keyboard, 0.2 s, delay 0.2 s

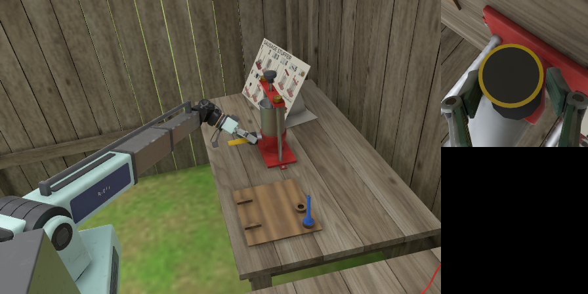R 16 871 1252, 78 55 -29, -15 61 78, 68. Base. Camera 936, -7 57 81, 99 13 0

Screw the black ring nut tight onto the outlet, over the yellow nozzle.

> r2 s1 k17 l3
